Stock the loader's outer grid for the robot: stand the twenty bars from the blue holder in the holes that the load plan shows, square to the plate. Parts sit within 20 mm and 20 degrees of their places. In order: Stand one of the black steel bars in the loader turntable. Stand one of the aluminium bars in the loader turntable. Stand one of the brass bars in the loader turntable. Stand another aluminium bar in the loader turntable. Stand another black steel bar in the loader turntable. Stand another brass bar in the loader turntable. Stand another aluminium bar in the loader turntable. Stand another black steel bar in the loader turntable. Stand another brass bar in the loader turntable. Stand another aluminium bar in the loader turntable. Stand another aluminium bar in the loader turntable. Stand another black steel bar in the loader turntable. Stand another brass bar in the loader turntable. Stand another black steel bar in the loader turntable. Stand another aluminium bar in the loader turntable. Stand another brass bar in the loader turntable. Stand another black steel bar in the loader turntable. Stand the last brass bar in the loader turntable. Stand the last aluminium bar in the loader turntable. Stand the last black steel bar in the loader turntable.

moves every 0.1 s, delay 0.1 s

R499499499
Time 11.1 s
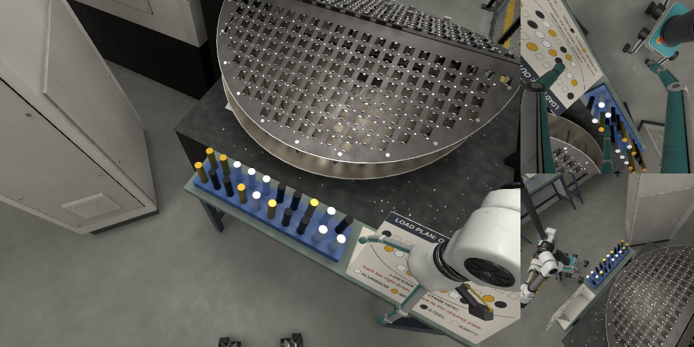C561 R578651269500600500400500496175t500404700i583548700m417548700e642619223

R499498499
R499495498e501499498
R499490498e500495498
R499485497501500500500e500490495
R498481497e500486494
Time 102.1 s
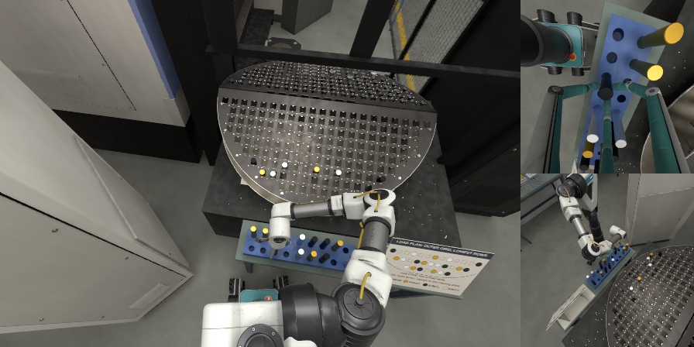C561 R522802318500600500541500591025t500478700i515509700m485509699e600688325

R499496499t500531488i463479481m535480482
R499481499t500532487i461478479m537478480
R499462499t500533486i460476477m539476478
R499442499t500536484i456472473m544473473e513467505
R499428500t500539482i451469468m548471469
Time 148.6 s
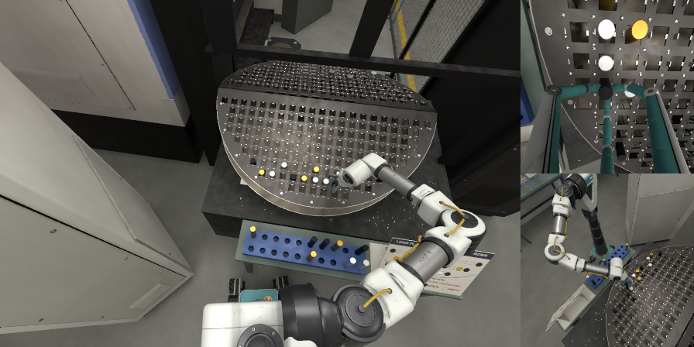C561 R597776391505594535560469574020t500479698i512507699m488507698e633664297

hold
hold
R499497498
R499497498501500499500
hold
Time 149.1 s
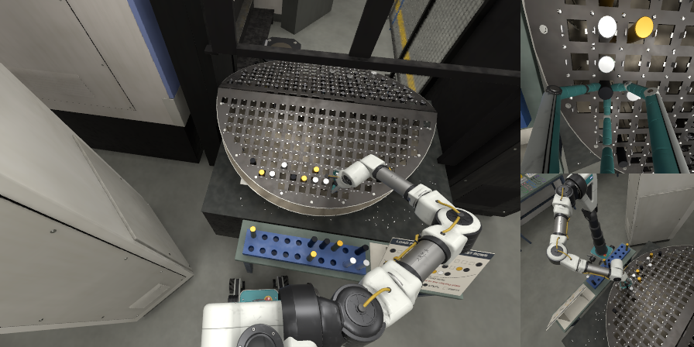C561 R598778392505593535560469573020t500479698i512507699m488507698e632665299

Ri452465464m546470469
hold
R499498499t500532488i462473476m536476479
R499499499t500511497i486490494m513491495
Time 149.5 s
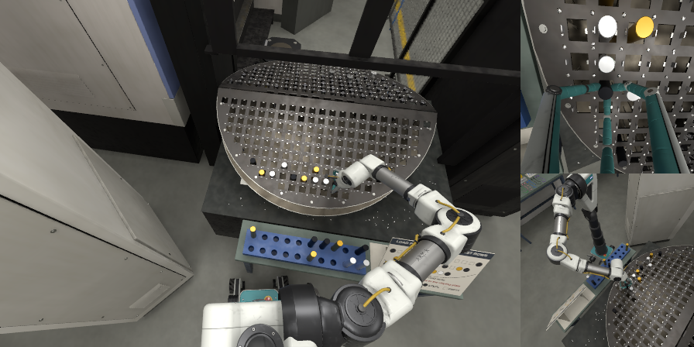C561 R598778392506593536560468573020t500479698i513507699m488507698e632665299

Rt500499500i500501500m499500500
Rt500499500i501501500m499501500
R499496498t500499500i501501500m499501500
R498483493t500499500i501501500m499501500
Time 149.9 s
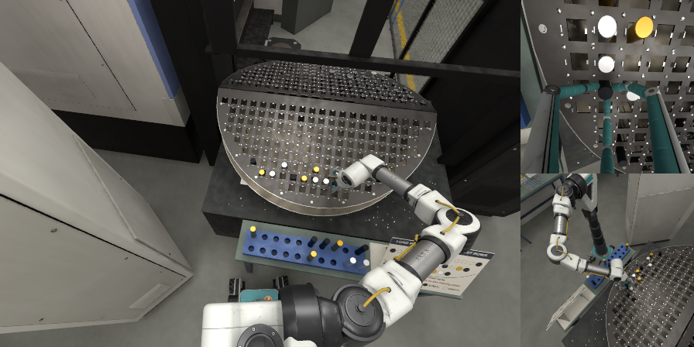C561 R598778393506593536560468573025t500476698i514508699m485508699e632665300

R498469485499499500500t500495500i506503500m494503500
R497466468497498500500t500492501i509505500m491505500
R497475451493496501500
R498492440491494501500t500498501
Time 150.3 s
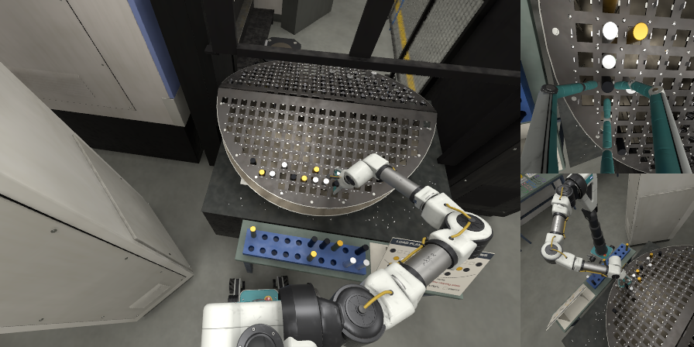C561 R598771387505594535559469574040t500469699i522512700m479512699e635662295

R499506435489493501500t500502501
R499516433488493500500t500504500
R499521433488493500500t500503500
R498522433488493500500
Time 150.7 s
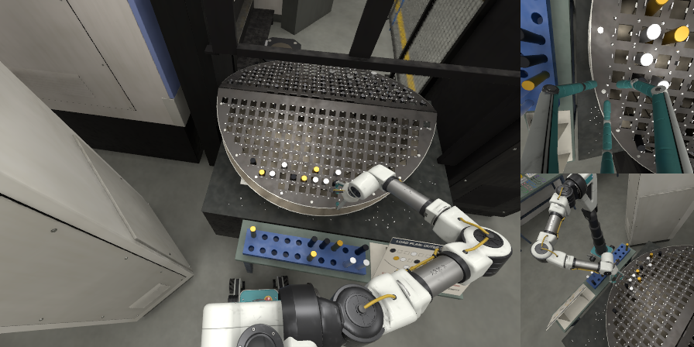C561 R597773366503597524554478582043t500471699i524514700m476513699e640661285

R499523433488493501500e507500478
R499525433487493501500e506498482
R499526435488493501500e504501484
R498529438488494501500
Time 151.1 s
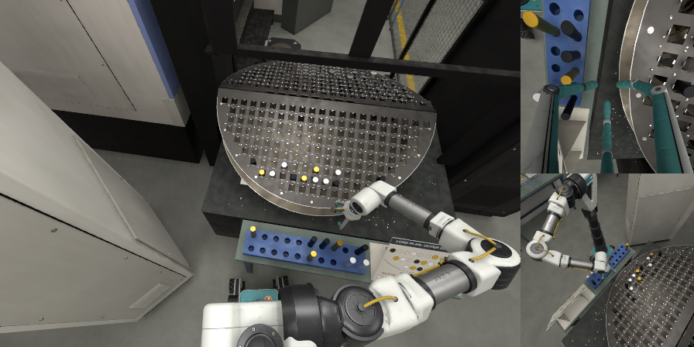C561 R597781345501599512547489588042t500472699i524514700m476513699e643661278

R498530443490494500500
R499527453492496500500
R499522465
R499514478
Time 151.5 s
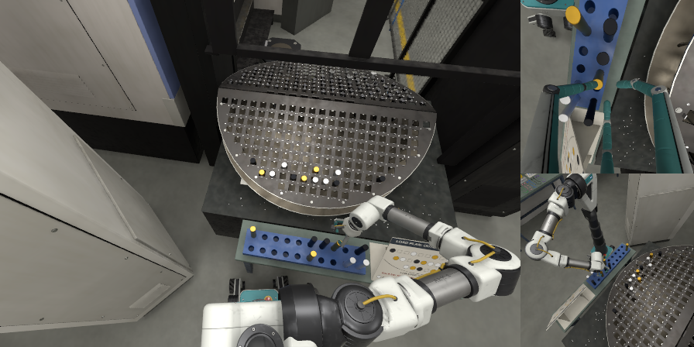C561 R597791327500600501542499591042t500472699i524514700m476513699e644662275

hold
hold
hold
hold
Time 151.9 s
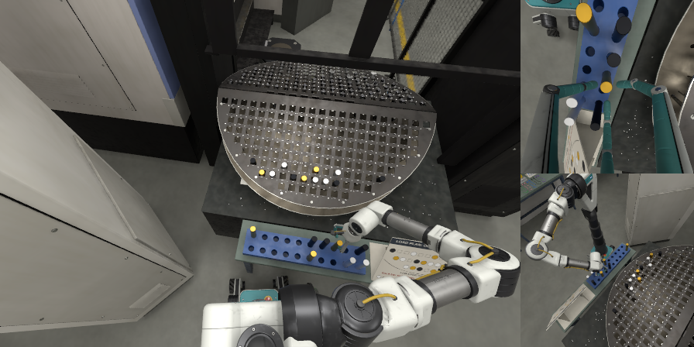C561 R597794323500600500542500591042t500472699i524514700m476513699e644663274

hold
R499508499t500505500i496498500m504498500
R499517499
R500523499t500505500i496498500
R499522500t500505500i496498500m503498500
R499515499i496498500m503498500
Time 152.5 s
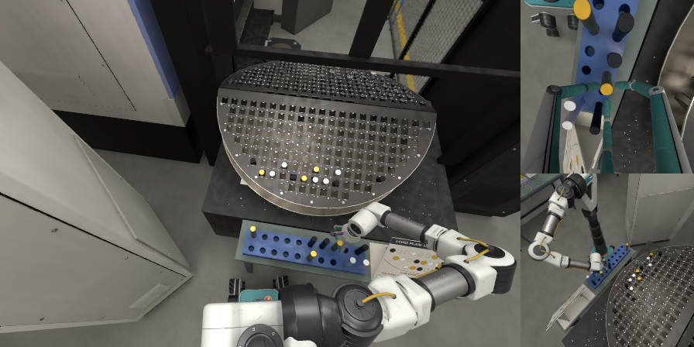C561 R597798323500600500542500591033t500477699i520512699m480511699e643665276

Rt500505500i496498500m503498500
Rt500499500i496497500m503498501
Ri496497500m503498501
Rt500502500i499499500m501500500
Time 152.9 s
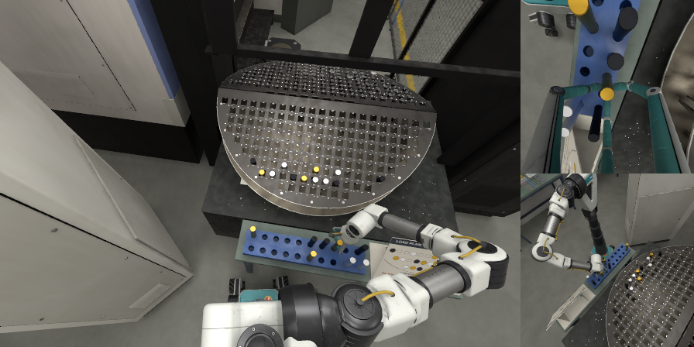C561 R597802323500600500542500591026t500480700i516510700m483510699e642667278

Rt500520494i480490492m519490492
Rt500536485i461479479m538478479
Rt500545478i448470466m551470467
R499496499t500539481i452471469m547470470
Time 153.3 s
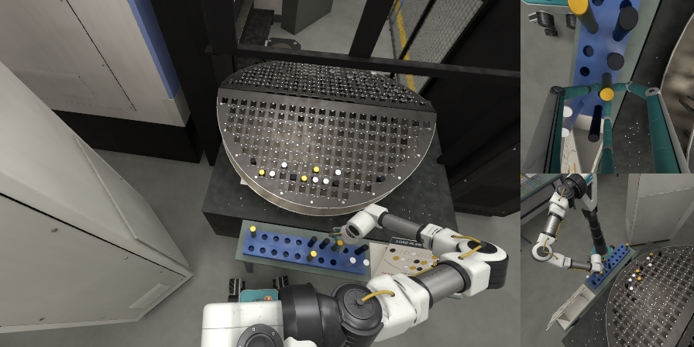C561 R597802323500600500542500591022t500483699i514509699m485510699e642667278

R499481499t500531487i461475477m538474478
R499462499t500528488i463476479m535475480
R498442500t500533486i459473476m541473476
R498428500t500537483i454470471m546471471
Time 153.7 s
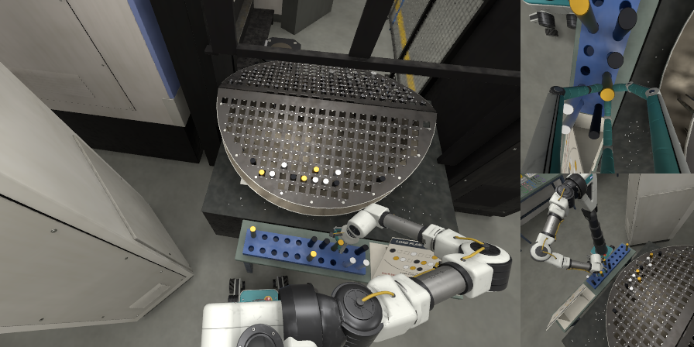C561 R597798323500600500542500591021t500484698i514510699m485510699e642665276

R501423504t500541480i450468466m550469466
R505424511500502500500m550468467
R510430522501504500500
R515437533502506500500t500541481
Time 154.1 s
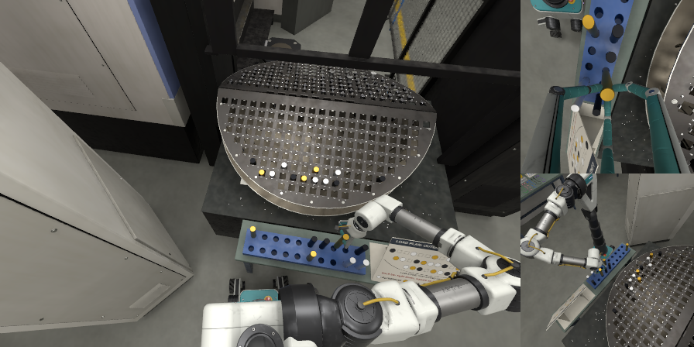C561 R598777325500600501542499591020t500484698i513510699m485509699e646658265

R521445542502507499500
R524451549502508499500
R526457553503508499500
R527461556503508499500
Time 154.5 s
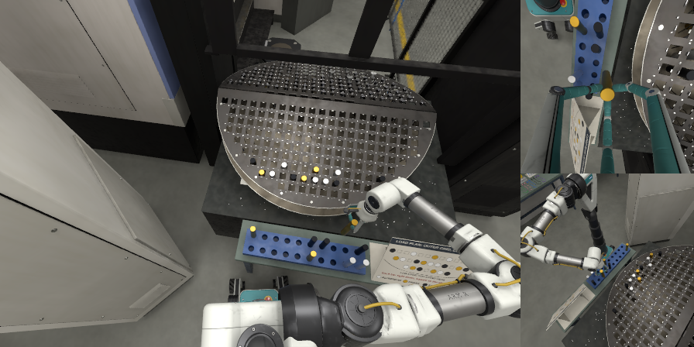C561 R604759337500600502548498588020t500484698i513510699m485509699e646656263

R529464557503508499500t500540481i451467466m550468466
R529466558503508499500
R528469560503508499500
R526473561503507499500e490495539
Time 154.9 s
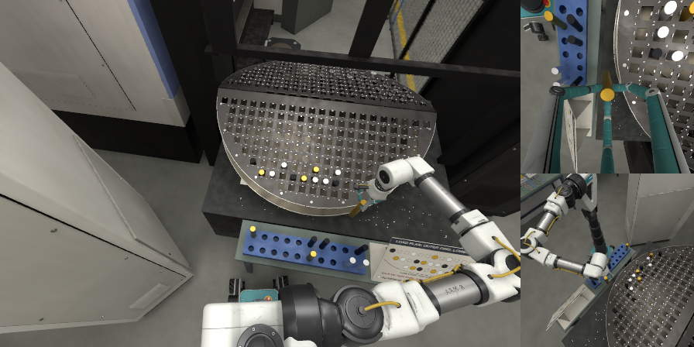C561 R613749355501600505556495583020t500484698i513509699m485509699e644656271

R522483562503507499500e486494543
R518491560503506499500
R513498551
R508502538
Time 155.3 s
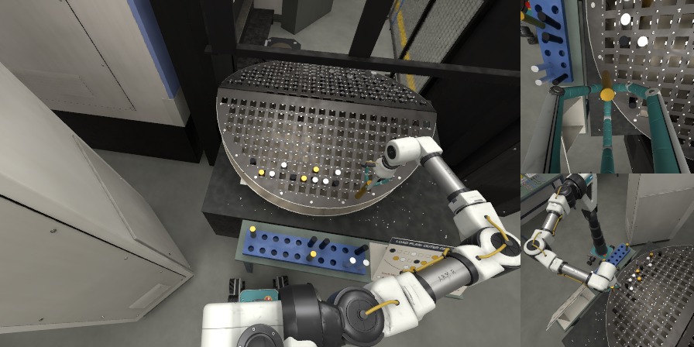C561 R621743375502600507562493578020t500484698i513509699m485509699e640654284

R503502522
R500499510
hold
Ri452466466m550467466
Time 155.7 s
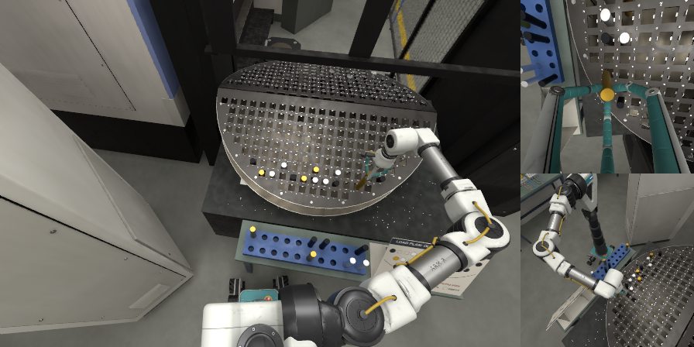C561 R624745385502600508563493577020t500484698i513509699m485509699e636655292

hold
R499496498501500500500
hold
hold
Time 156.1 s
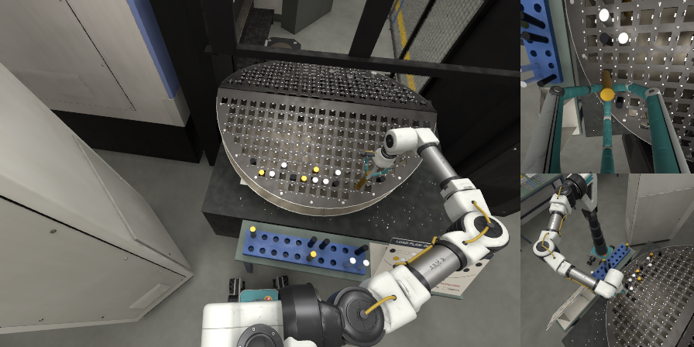C561 R624745385503600508563492577020t500483698i513509699m485509699e636655292

R498498499
R498502500
R498504500
R499504501
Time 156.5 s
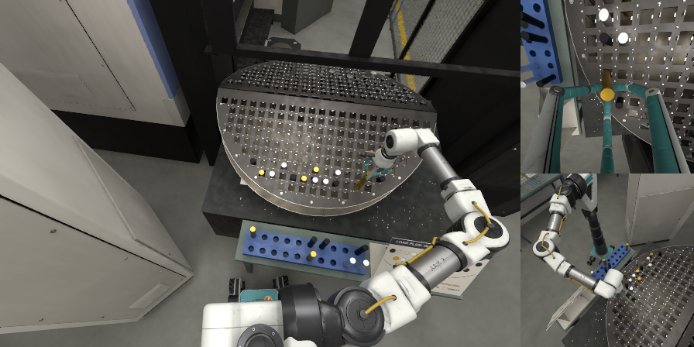C561 R624746386502600509563492577020t500483698i513509699m485509699e636656292

R500501503501500499500
R500500505502500499500
R499503500506500498500
R497510492511500498500
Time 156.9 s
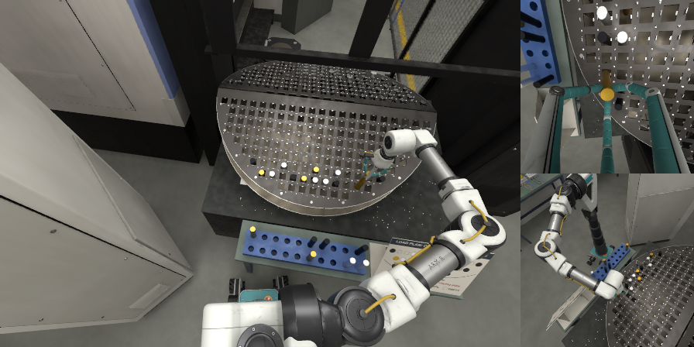C561 R624748387503600509563491577020t500483698i513509699m485509699e636656293

R497523485516500497500
R496535482519500497500t500540482i452466466
R495547485519500497500
R495553490517500498500
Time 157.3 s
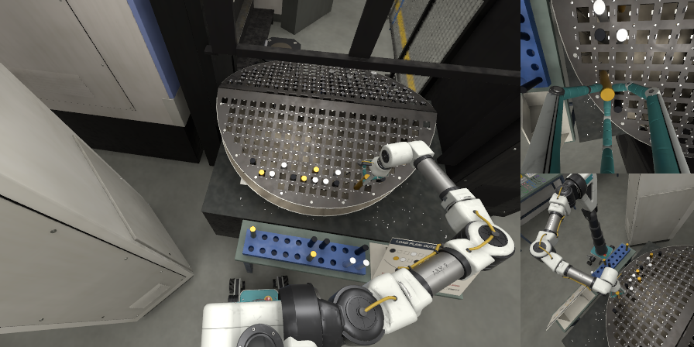C561 R624755385506597522563479575020t500483698i513509699m485509699e639658286

R496551497513500499500
R497544503
R498533506
R499522505
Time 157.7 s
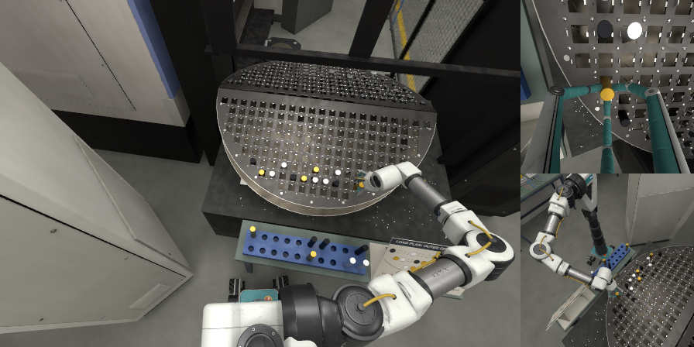C561 R624772385508593536563467571020t500483698i514508699m485508699e640662283

R499511502e495504512
R499503500e497503507
Re499501503
hold
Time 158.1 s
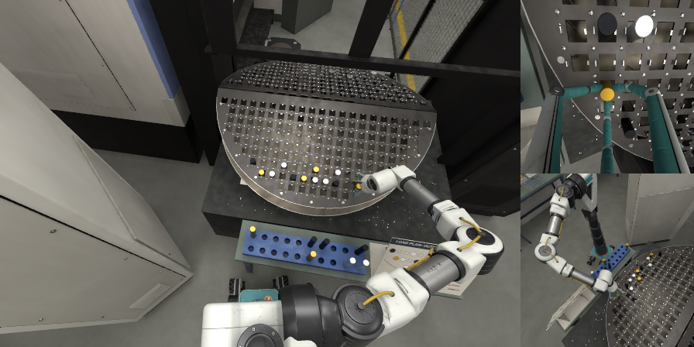C561 R624779387507592537563466570020t500483698i514508699m485508699e638664286

Ri452466466m549467465
hold
R498499499t500531488i462473477m539474477
R498500499t500511497i486490495m514491495
Rt500499500i500501500m500500501
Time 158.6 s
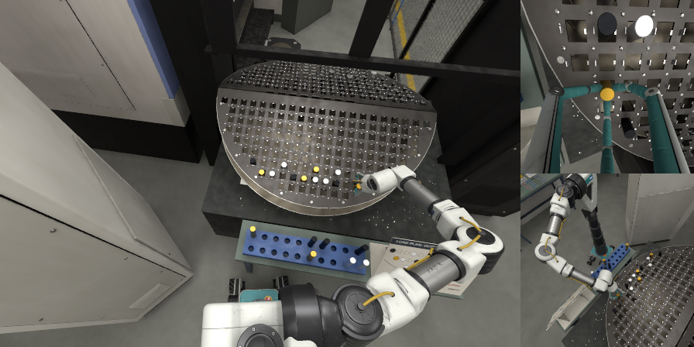C561 R624779387507592538563466570021t500483698i514508699m485508698e639664286

Rt500499500i501501500m499501500
R499497498t500499500i501501500m499501500
R498483493t500499500i502500500m499501500
R498469485499500500500t500495500i506503500m495503500
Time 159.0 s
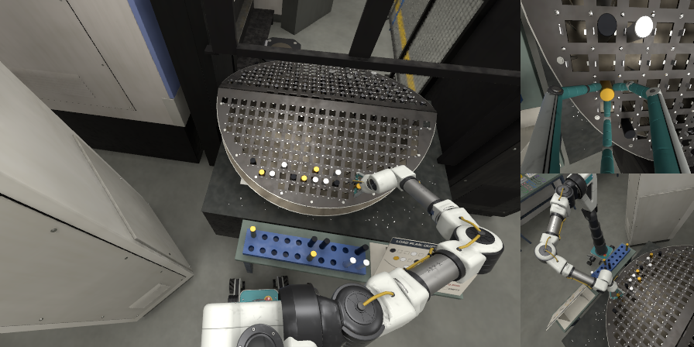C561 R624779388507592538563466570026t500480698i515510700m483510699e639664287

R498466468496498500500t500490501i509504500m492504500
R499474451493495500500t500493501i507504500m494503500
R501491440490493500500t500498501
R502505435489492501500t500501500
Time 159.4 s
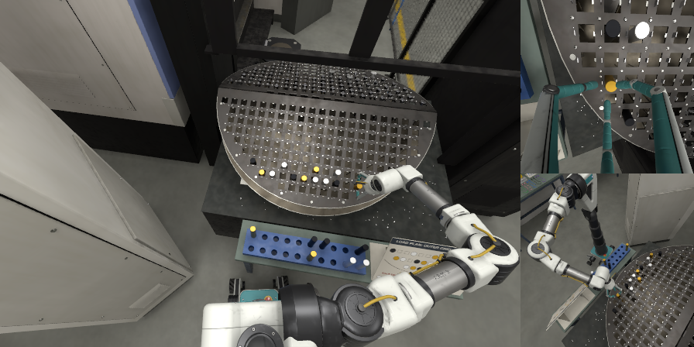C561 R624770380507593535561468572043t500471699i524514700m476514700e643660278

R502515434487492501500
R502520433487492501500
R502522433487492501500
R502523433487492501500
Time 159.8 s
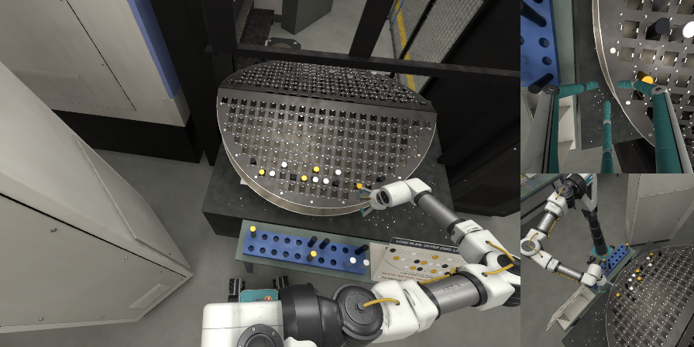C561 R625774359504597524555478581043t500472699i524514700m476514700e645658268

R502524434487492501500
R503526435487492501500
R502528438488492501500
R502529443489493501500
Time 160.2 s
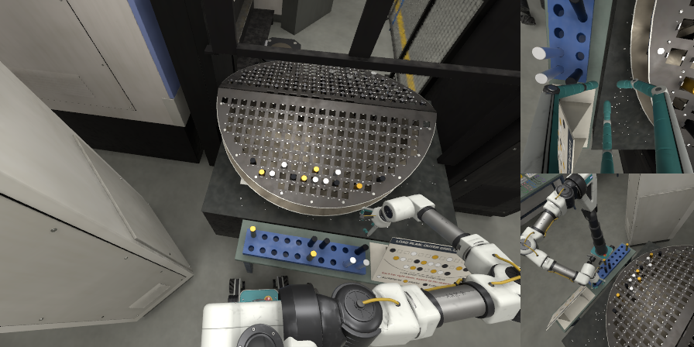C561 R626782337502599511547490587043t500472699i524514700m476514700e647657261

R501527453492495501500
R500522465
R499514479
hold
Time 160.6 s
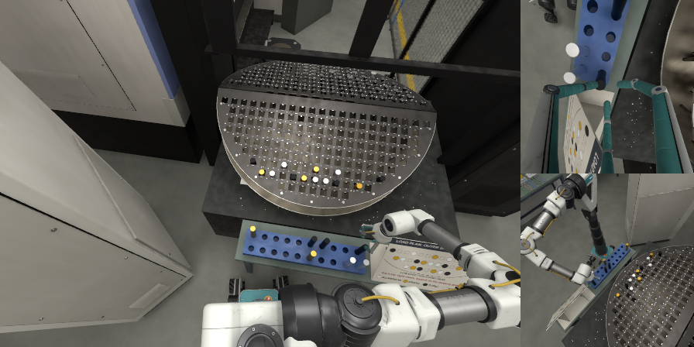C561 R626791321500600501542499591043t500472699i524514700m476514700e647657258

R499501495
hold
hold
hold
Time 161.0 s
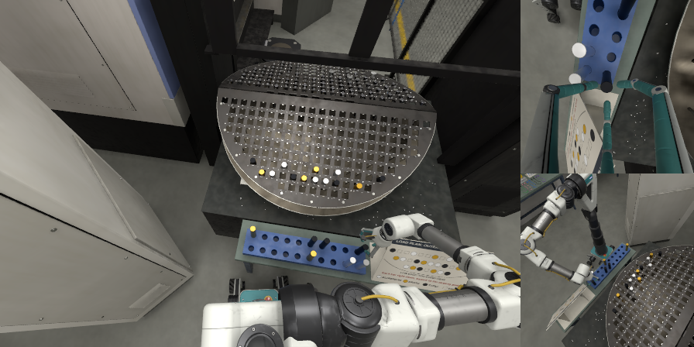C561 R627793319500600500542500591043t500472699i524514700m476514700e647657258

R499508499t500502500i497498500m503499500
R499517500t500504500i495497500m504498500
R499523500t500504500m504498500
R499522500t500504500i495497500m504497500
R499515499t500504500i495497500m504497500
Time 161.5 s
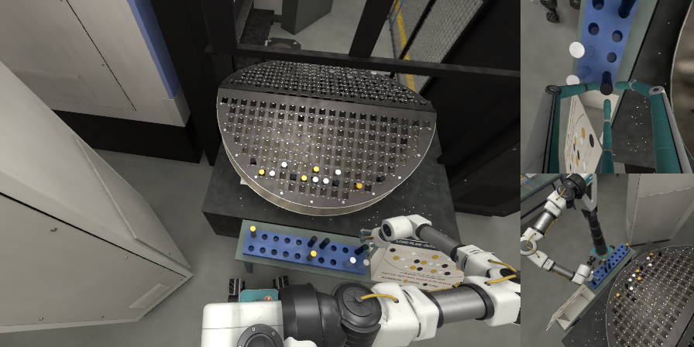C561 R627797319500600500542500591035t500476699i520512700m479512699e646659261

Rt500504500i495497500m504497500
R498502499t500500501i495497500m504498500
Rt500499500i500499500m504498500
Rm505498500
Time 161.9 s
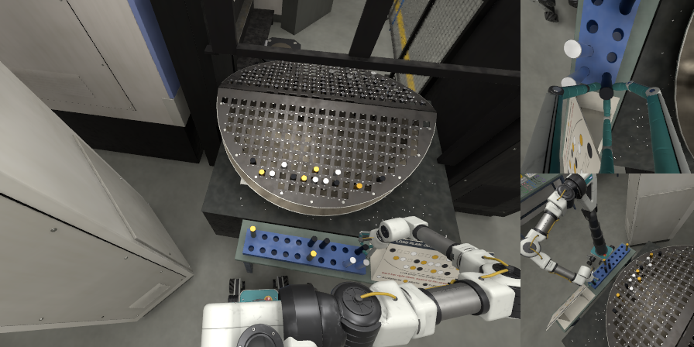C561 R627801319500600500542500591026t500479700i516509700m484509700e646661263

Rt500511497i488493496m510494497
Rt500526491i468482485m529483486
Rt500533487i459477478m538478478
R499496499
R499481499t500530488m537477479
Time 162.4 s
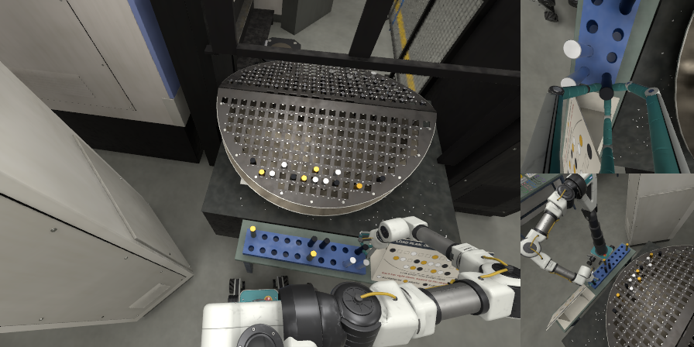C561 R627802319500600500542500591021t500481698i514508699m487509699e646661263

R499463499
R498443500t500534485i456474474m541474475
R498429500t500538483i452471470m546472471
R499424504t500542480i448469465m550470466
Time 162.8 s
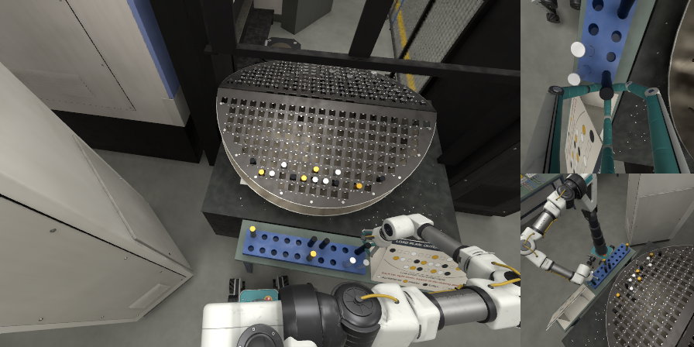C561 R626791318500600501542500591021t500482698i514509699m487509699e646658258

R500425511500502499500m550469466
R502430522501504499500t500541481
R504436534501506500500
R506444545502507500500
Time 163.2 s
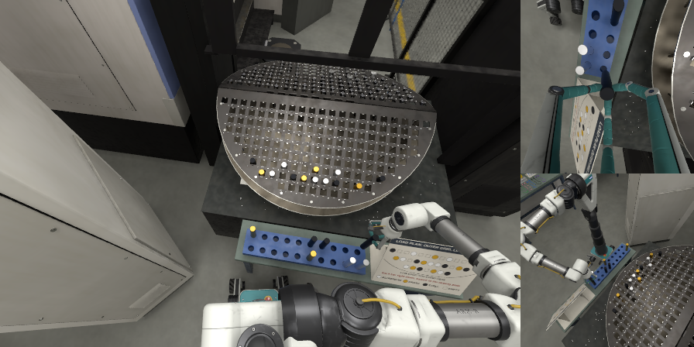C561 R627769323501600501544499590020t500482698i514509699m487509699e647651248

R508451552502508500500
R508457557503508499500
R508460560503508499500
R508463562503508499500
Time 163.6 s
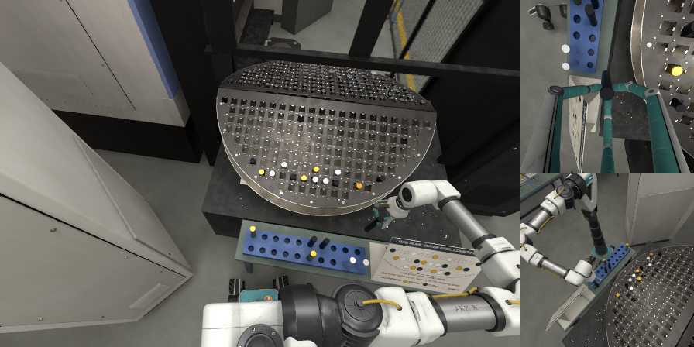C561 R630755340501600503551497586020t500482698i514509699m487509699e647652253

R509465563503508499500
R509469564503508499500
R509474565504507499500
R509483564503507499500
